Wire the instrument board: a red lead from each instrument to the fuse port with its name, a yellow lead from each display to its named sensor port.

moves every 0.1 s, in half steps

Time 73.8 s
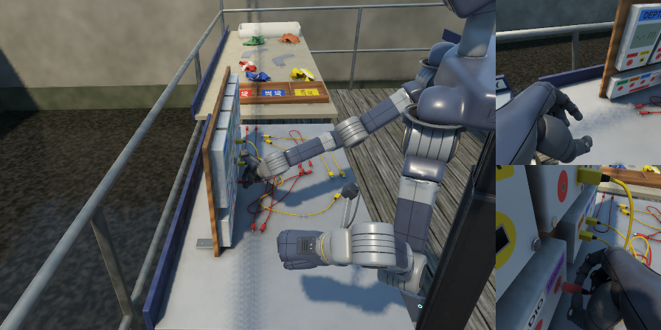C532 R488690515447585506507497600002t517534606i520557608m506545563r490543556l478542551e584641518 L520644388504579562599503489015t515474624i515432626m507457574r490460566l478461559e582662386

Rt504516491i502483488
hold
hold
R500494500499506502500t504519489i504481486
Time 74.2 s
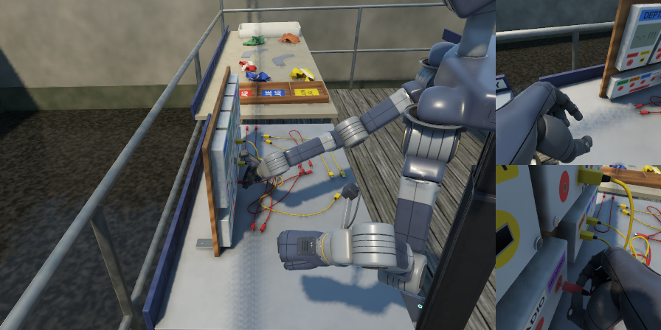C532 R488690515447585506507497600001t518534606i519556608m506545563r490543556l478542551e584641518 L521644388504579562599503489015t515474624i515432626m507457574r490460566l478461559e582662386

R501490498499510502500t505525483i506476480
R497488497500508500500t505526482i506475479
R493490497t505527482
R489490495i507474479
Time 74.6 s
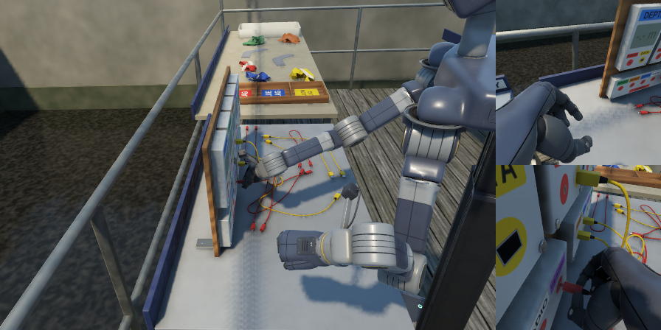C532 R488689515448585509512497599001t517535606i518557608m506545563r490543556l478542551e582638515 L521644388504579562599503489015t515474624i515432626m507457574r490460566l478461559e582662386

R488490497
R486490496
R483490493
R482490492
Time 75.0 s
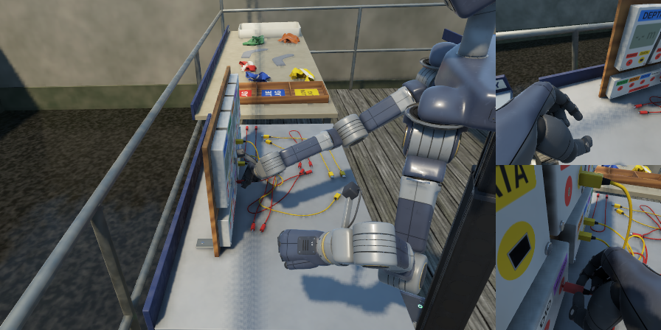C532 R487689514449585510513497599001t516536606i518558609m506545563r490543556l478542551e581636513 L521644388504579562599503489015t515474624i515432626m507457574r490460566l478461559e582662386

R482488492
R482490492
Rt506526482i507472478
hold
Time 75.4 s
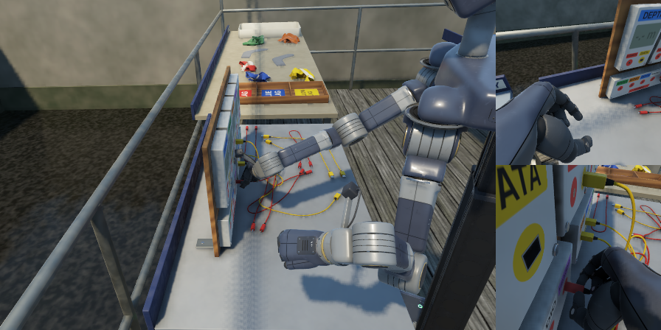C532 R486689514448585510513497599000t515537606i518559609m506545563r490543556l478542551e580635511 L521644388504579561599503489015t515474624i515432626m507457574r490460566l478461559e582662386

hold
hold
R496494498t503514492i503483491
R501498503t500499500i500499500
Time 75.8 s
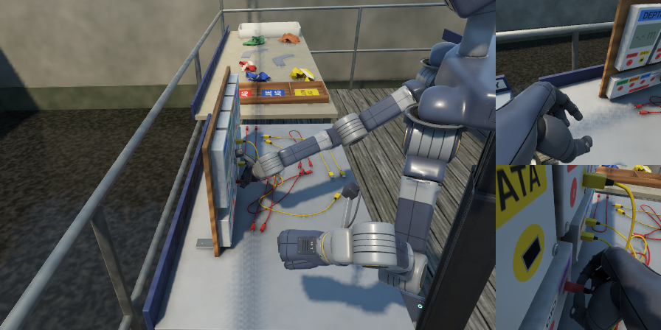C532 R486689514448585509513497599000t515537606i518559609m506545563r490543556l478542551e580636512 L521644388504579561599503489015t515474624i515432626m507457574r490460566l478461559e582662386

R502498501t500498500i500501500
R503492499t500497500i499503500
R511474500t500496501i499503500
R524456499t501493500i499506498m500499503r500499502l500499501
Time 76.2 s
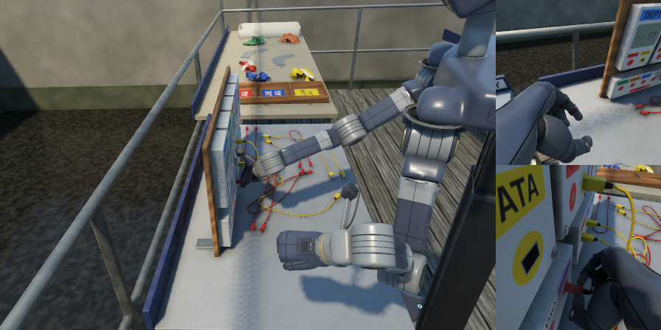C532 R486686514447585509512497599005t515533606i518562609m506545563r490543556l478542551e581637515 L520644388504579562599503489015t515474624i515432626m507457574r490460566l478461559e582662386

R551448502m500499507r501496504l501497503
R574446505t502497500i500503499m500498507r500499504l501498505e533538555
R575438519m500500506r500498504
R566428535i500499500m500500505r500500506l500500502
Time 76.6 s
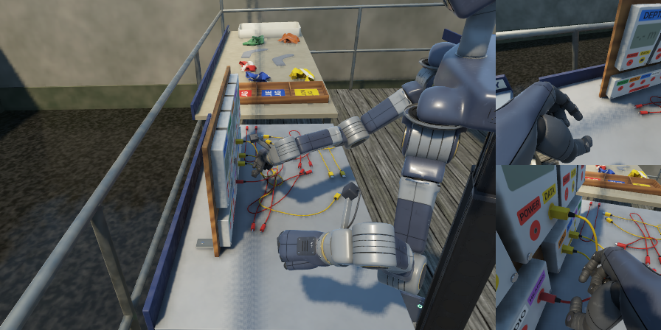C532 R499674516447584509511497599012t517528606i517567608m506543570r490541561l479539555e588645526 L521644388504579562599503489015t515474624i515432626m507457574r490460566l478461559e582662386

R553420549l500500502
R544418556
R542424566500500500500r500500502l500500502e516496550
R543438577e522498555
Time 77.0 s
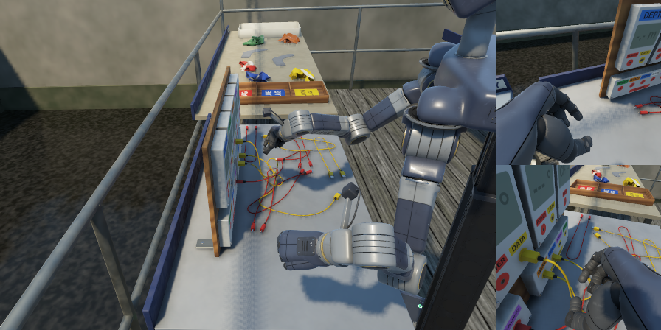C532 R509657527447585508511497599011t517528606i517566608m506543574r490540565l478539557e592646536 L520644388504579562599503489015t515474624i515432626m507457574r490460566l478461559e582662386

R544470586l501500502e540512554
R545502593502500501500e556526548
R547524594e570536541
R546534591e578538531
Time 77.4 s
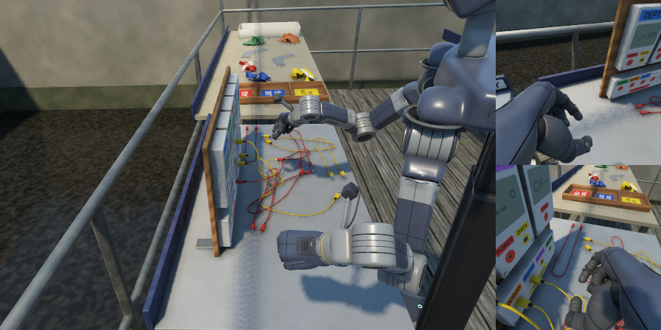C532 R519656547447584509511497599011t517528606i517566608m506543574r490540566l479539559e604651547 L521644388504579562599503489015t515474624i515432626m507457574r490460566l478461559e582662386

R548544586e583538520
R550552580e586540508
R552560572501500503500e587542494
R553568564
